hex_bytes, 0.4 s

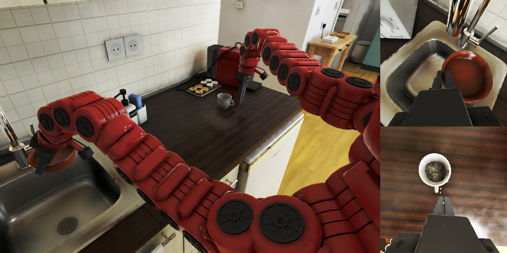R 235 506 939, -5 100 5, 71 0 70, 3. L -403 454 448, -57 81 13, 6 -12 99, 7. Camera 1459, 1 57 82, 100 -1 0

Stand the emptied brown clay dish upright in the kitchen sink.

A0F75072A806918805EBA7FF8038007FF800801FFA
